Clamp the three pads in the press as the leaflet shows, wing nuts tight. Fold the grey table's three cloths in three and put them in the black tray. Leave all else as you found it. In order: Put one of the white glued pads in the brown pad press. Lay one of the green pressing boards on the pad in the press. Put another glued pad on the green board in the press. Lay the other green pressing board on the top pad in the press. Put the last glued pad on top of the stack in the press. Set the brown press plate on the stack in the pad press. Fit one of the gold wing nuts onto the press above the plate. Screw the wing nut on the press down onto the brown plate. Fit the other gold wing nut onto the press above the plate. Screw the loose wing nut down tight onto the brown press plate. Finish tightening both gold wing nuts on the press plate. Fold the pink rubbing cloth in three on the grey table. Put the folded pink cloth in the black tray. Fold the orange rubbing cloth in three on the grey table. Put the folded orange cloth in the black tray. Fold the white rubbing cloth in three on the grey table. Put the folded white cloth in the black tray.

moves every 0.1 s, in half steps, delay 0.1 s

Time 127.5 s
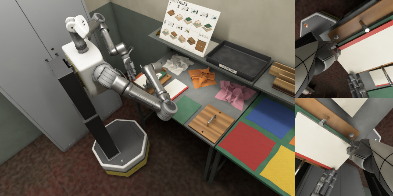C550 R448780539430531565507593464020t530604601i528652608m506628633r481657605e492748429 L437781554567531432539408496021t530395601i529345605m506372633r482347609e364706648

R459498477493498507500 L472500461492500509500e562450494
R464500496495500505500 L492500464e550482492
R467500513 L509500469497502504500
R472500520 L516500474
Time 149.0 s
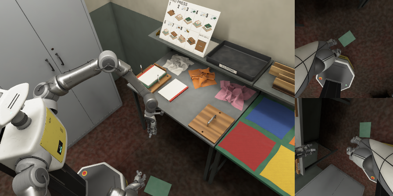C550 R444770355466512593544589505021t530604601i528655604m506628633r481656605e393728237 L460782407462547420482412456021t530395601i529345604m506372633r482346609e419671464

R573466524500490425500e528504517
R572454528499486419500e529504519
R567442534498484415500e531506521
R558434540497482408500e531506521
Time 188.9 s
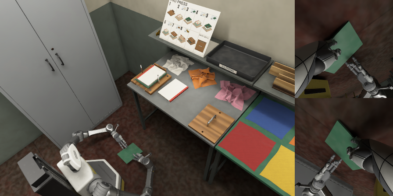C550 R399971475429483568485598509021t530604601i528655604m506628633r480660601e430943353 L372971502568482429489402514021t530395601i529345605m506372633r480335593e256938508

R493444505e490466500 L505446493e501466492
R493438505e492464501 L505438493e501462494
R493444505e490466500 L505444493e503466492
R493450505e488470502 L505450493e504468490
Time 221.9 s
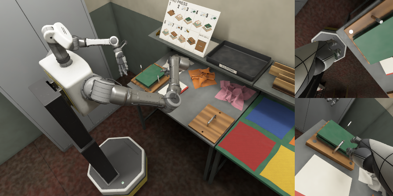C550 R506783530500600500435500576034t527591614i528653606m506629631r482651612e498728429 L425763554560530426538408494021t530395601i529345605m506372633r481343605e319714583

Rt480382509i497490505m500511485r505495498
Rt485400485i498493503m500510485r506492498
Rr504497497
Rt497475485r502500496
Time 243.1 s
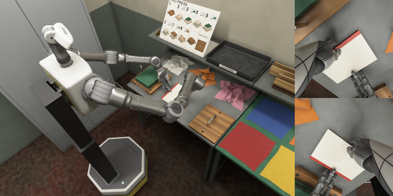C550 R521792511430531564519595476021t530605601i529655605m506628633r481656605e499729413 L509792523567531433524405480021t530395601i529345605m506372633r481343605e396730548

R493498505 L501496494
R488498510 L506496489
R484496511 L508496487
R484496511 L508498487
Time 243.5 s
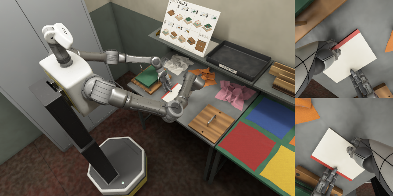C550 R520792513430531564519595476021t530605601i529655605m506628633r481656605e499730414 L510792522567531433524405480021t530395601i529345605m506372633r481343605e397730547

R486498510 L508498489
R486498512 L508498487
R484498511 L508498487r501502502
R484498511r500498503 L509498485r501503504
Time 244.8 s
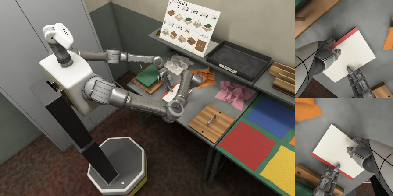C550 R517789515430534564521594474023t530605601i529660598m506628633r481661599e500728413 L512788520567534433526406478023t530395601i529341599m506372633r481339600e400726548

R486440510 L497440493
R484436511 L496434497
R484434513 L494430499
R481432515 L492430501
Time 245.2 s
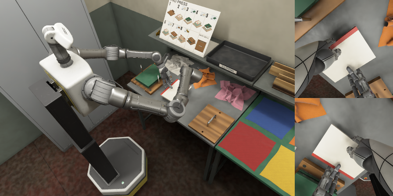C550 R516777516431534564522594474023t530605601i529660598m506628633r481661599e502724411 L511777520567534434525406478023t530395601i529341599m506372633r480339600e398721554

R479432517r500495506 L489430502
R472434520 L485432506
R465440525 L476438510
R457446529 L469444517i500504505
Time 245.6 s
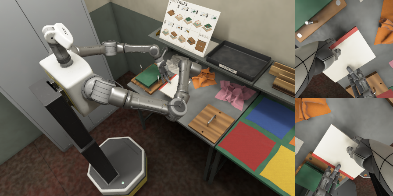C550 R513765518431534564522594474023t530605601i529660598m506628633r481661599e505720410 L508764523567534434526406478023t530395601i529340599m506372633r481339600e394716562

R452454534r500495507 L462452522
R447464540 L457462525
R442474543 L455472529
R440482545 L452482530
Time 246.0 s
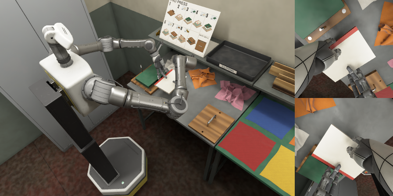C550 R505757524431534564522594474023t530605601i529660598m506628633r481661599e505720414 L500756529567533434525406478023t530395601i529340598m506372633r480339600e386713570

R438490544505502505500 L452490532
R438494544e490514533 L450494532495502495500r500507508
R438496544 L450496532i500504505e451520516
R440496545 L450496532497502495500
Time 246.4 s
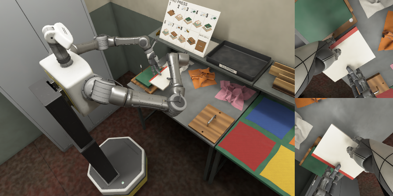C550 R495756532431533564521594474023t530605601i529660598m506628633r481661599e504721419 L489755537566533433525406478023t530395601i529340598m506372633r480339600e375714576

R438496544505502505500 L450498532
R438496544 L452494532495502495500
R438496544 L452496532i500503505
R438494544506502503500 L452496532495502495500
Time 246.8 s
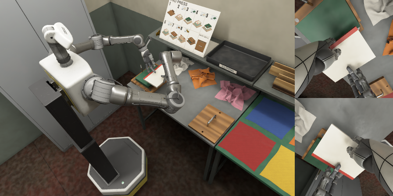C550 R484756540431533564521594474023t530605601i529660598m506628633r481661599e501724427 L479755545566533432525406478023t530395601i529340598m506372633r480339600e364714580

R438496544 L450496532r501507509
R438496544 L450494532
R440496545503504505500 L450496532
R440500543 L452502530497502495500
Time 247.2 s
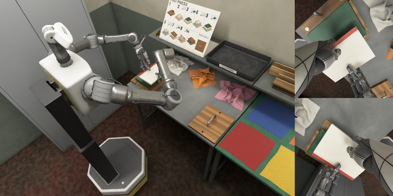C550 R473756548432533565521594474023t530605601i529660598m506628633r481661599e498726435 L468755553565533432525406478023t530395601i529340598m506372633r481339600e353714583

R442506541i499495507 L455508529
R447518538 L461518526r500507508
R454526533 L468526521
R466534523r501494507 L478532512
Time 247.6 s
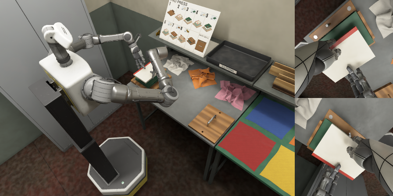C550 R464759556432534565521594473023t530605601i528660598m506628633r481661599e494729442 L458759560565534431525406477023t530395601i529340599m506372633r480340600e345715584

R475536516 L485534504i500503504
R484534510 L494534497
R487530504 L501530492
R491522503 L504524490r501507508
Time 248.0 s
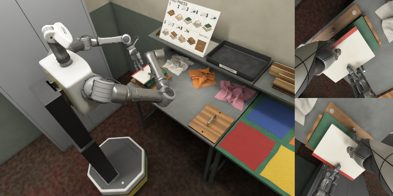C550 R460767558432534565521594473023t530605601i529660598m506628633r481661599e491733443 L455766563565533431525406477023t530395601i529341599m506372633r480340601e342718583

R493516503 L506518491
R491508503 L506508491r501507508
Ri500495507
hold
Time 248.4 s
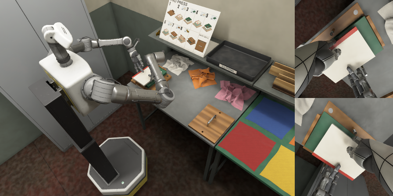C550 R460770558432534565521594473023t530605601i529660598m506628633r481661599e490734443 L455770563564534431525406477023t530395601i529341600m506372633r480340601e343719582

Rr500495507
L504498490
R493502505 L506502491
R493508505 L506508491r500507508
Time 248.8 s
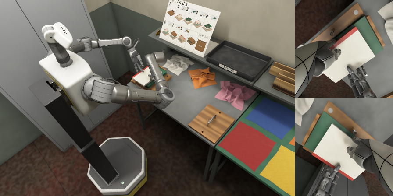C550 R460770558432534566521594473023t530605601i529660598m506628633r481661599e490734443 L455770563565534431525406477023t530395601i529341600m506372633r480340601e343719582

R491510503 L506510489i500502503
R491510503 L504510488
R491508503 L504508488
R491506503 L506506491r501507509
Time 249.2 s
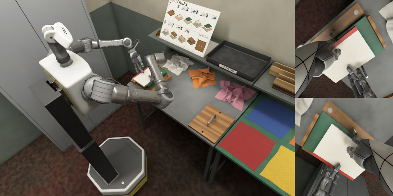C550 R460773558432534565521594473023t530605601i529660598m506628633r481661599e489735443 L455773563565534431525406477023t530395601i528341599m506372633r480340601e343721581

R491506503 L506506491
R491506503 L506504491
L506502491r501508509
hold
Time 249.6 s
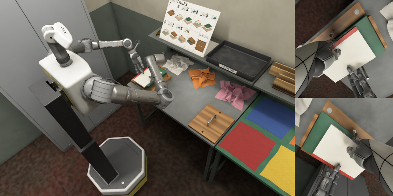C550 R460774558433534565521594473023t530605601i529659599m506628633r481661600e489735443 L455774563565534431525406477023t530395601i528341599m506372633r480340601e343721581

Rr500495506
Ri499496505 Li501502503
L504498490
R496500499 L499498494
R501498494 L494498501
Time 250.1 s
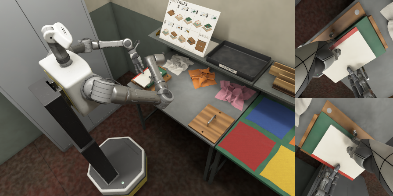C550 R460775558433535565522594472022t530605601i529658601m506628633r481660601e489735442 L455774563564534431525406477023t530395601i529341599m506372633r480340601e343721581

R506498489 L491498507i500502502
R509498485e507500483 L488498508r501506507
R511498486 L487498508i500502502r501500501
R511498486i501500499r500500499 L487498508
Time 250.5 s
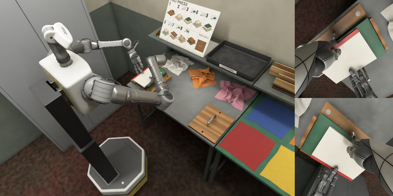C550 R462775556432532566520595474020t530605601i528654606m506628633r481656606e490735439 L453774565565532431524405478021t530395601i529345605m506372633r481346607e340722581

R506498489r500501499 L491498505
Ri501502497r500501499 L496498501r500500499
hold
R500498498
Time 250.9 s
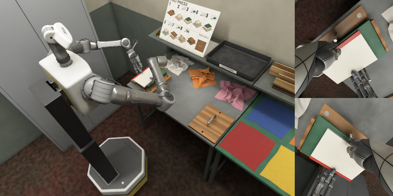C550 R463774555432531566519595475019t530605601i529652609m506628633r481657605e491735438 L452774566565531431523405479019t530395601i528348608m506372633r481344606e339722581

hold
hold
R501498496 L501498496
R503498496
L501498496
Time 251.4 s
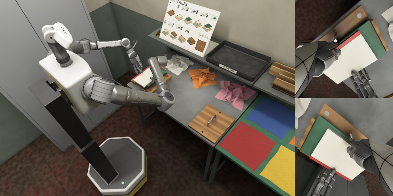C550 R463774555432531566519595475019t530605601i529652609m506628633r481657605e491735438 L452774566565531431523405479019t530395601i528348608m506372633r481344605e339722581

hold
hold
R487496484495500505500 L484496485495500505500
R473494467490500511500 L468494472490500511500
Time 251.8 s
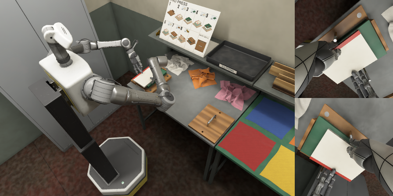C550 R463774554432531566518595474019t530605601i529652609m506628633r481657605e491735437 L451774565565531431524405480019t530395601i529348608m506372633r481344605e339722581

R461494455487500514500 L456494462485500516500
R456494448485500516500 L451494455483500517500
R448496445485500518500 L446496450483502515500
R447496444485498516500 L444498446486502514500
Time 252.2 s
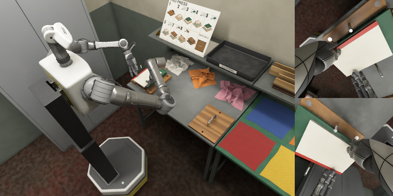C550 R454773544429530564507593464019t530605601i529652609m506628633r481657605e491737432 L441773557562530428535407491019t530395601i529348608m506372633r481344605e333721581

R446500448 L450500447
R448502459497498504500 L458502448
R449504479 L480502450
R455502501 L500502453
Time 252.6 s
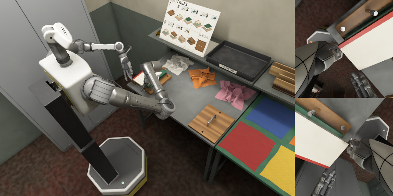C550 R443774536427530562504592461019t530605601i529652609m506628633r481657605e489741427 L433774546561530426538408493019t530395601i529348608m506372633r481344605e326722580

R463502514 L515502462498500502500
R475502518 L519500473
R484500511 L513498484
L504498490
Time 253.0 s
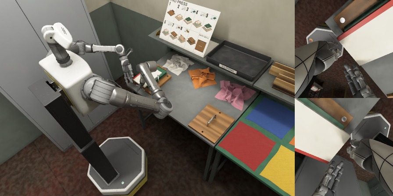C550 R438774539427529562504592460019t530605601i529652609m506628633r481657605e486743431 L436774541560530426538408494019t530395601i529348608m506372633r481344605e330724580

hold
hold
R506498503 L505498505
R512498510 L512498510
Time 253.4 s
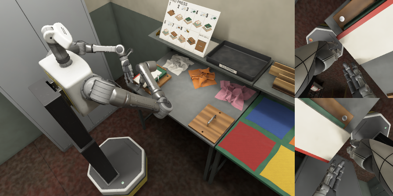C550 R438774539427530562504592461019t530605601i529652609m506628633r481657605e486742431 L436774541560530426538408494019t530395601i529348608m506372633r481344605e330724580

R516498515 L516498515
R518498515 L518498515
R518498515 L520498515
R520498515 L520498515
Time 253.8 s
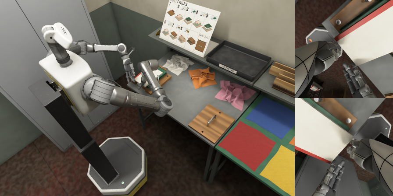C550 R441774543427529562503592460019t530605601i528652609m506628633r481657605e487741434 L440774544560530426538408494019t530395601i528348608m506372633r481344605e334724580

R518498515 L516498515
R516498513 L516498515
R514500511 L514498513
R514498511 L514498511
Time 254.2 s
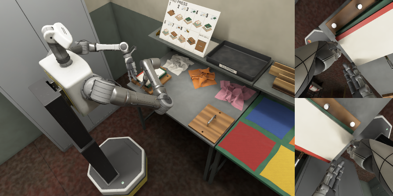C550 R445774546427529562503592460019t530605601i528652609m506628633r481657605e487740436 L443774548560530426538408494019t530395601i528348608m506372633r481344605e336723580

R512498510 L511498508
R511498508 L509498508
R507498507 L507498505
R505498505 L505498505
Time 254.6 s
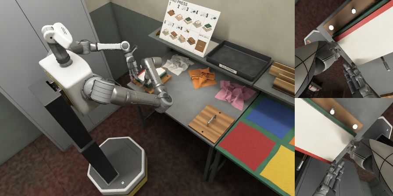C550 R447774549427530562503592460019t530605601i527652609m506628633r481657605e488739439 L445774550560530426538408494019t530395601i528348608m506372633r481344605e339723580

L504498503
hold
hold
hold
R491492482 L484494487
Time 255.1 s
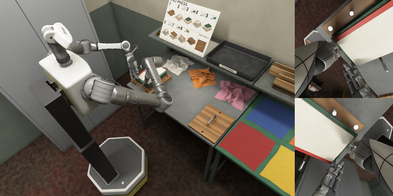C550 R448774549427530562504592460019t530605601i528652608m506628633r481657605e488738439 L446774551560530426539408495019t530395601i528348608m506372633r481344605e340723580

R481486466 L465486480
R484476453 L450476483
R495468446e521490459 L444470497
R513460447 L444464517
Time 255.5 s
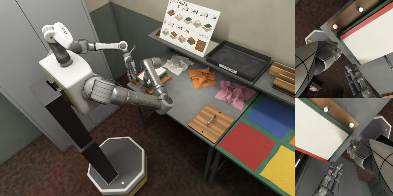C550 R445771542427530562504592461019t530605601i529652609m506628633r481657605e490738432 L439771548561530426538408494019t530395601i529348608m506372633r481344605e330721582

R530456452 L448464534
R538458458 L455464541
R537460462 L459468538
R532466467 L462470530
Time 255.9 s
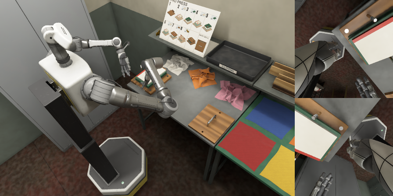C550 R451763533428530562504592460019t530605601i529652609m506628633r481657605e495734423 L428764555561530426539408494019t530395601i529348608m506372633r481344605e321715583

R527468470 L465474527
R522474475 L472478522
R517478481 L479482519
R510488488 L488488510
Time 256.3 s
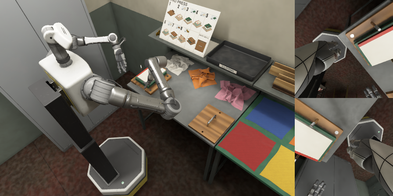C550 R456757528427530562504592460019t530605601i529652609m506628633r481657605e499730418 L422759561561530426539408494019t530395601i529348608m506372633r481344605e315711584

hold
hold
hold
Rt499497503i500501498
Rt494477520i499492508m500497501r500497503
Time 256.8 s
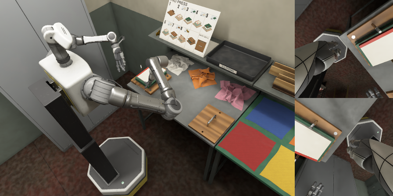C550 R457756527427530562504592460019t530605601i529652609m506628633r481657605e499730418 L421758562560530426538408494019t530395601i529348608m506372633r481344605e315710584

Rt487442535i498477519m500492502r503488512
Rt482407530i497468521m500488502r505472521
Rt484409512i498477514m500488501r506470519
Rt490440499i499484508r505470514
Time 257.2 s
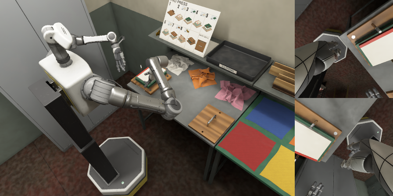C550 R457756527427529562504592461071t515533638i526622631m506618635r485637622e499730418 L421758562560530426538408494019t530395601i529348608m506372633r481344605e315710584

hold
Rt499490498
hold
R510500489498500498500t500501500i500494501m500496500r500495500
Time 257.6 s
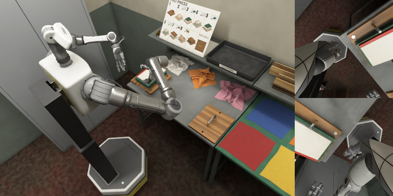C550 R457756527427529562504592461104t509491633i525612635m506613635r489614631e499730418 L421758562560530426538408494019t530395601i529348608m506372633r481344605e315710584

R531502475493498491500t501506501i500490501m500492501r500492500
R551504462490498486500t502510501i500488501m500490501r500490500
R565508452487498482500t501509500i500489500m500489500r500490500
R572510445485496479500i500490500m500489500r500490500
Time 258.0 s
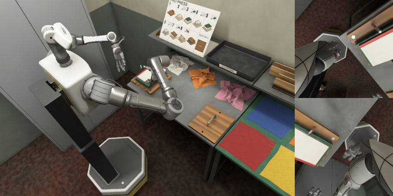C550 R465757521429537559510589456089t510497634i525601636m506604636r489604631e502725414 L421758562560530426538408494019t530395601i529348608m506372633r481344605e315710584

R579512442484496477500i500490500m500489500r500490500
R581514439484496477500t498488498i500496500m500494500r500490500 L498498498
R583514439484496475500i500496500m500495500r500495500
R581514439482496475500t500505501i500499500m501500500r500496500
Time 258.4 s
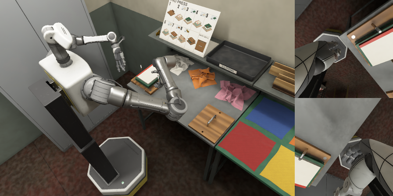C550 R482761509435555552525581447081t509495634i525591636m506593636r489592631e506716407 L421758562560530426538408494019t530395601i529348608m506372633r481344605e315710584

R581514439482496475500t502523501i499493500m500497500
R581516439484496477500t500502500i500499500m500497500
R583518439484498477500t499496499
R583518439482498477500t499495499
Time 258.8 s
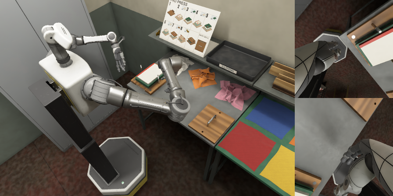C550 R499765497444571543540569439068t511504635i525587636m506589636r489589631e508710401 L421758562560530426538408494019t530395601i529348608m506372633r481344605e315710584

R581518439482496475500t501505499
R579518438484496475500t501509500
R579520438484496475500t502509500
R579520440484498477500t500505500i500497499m500498499
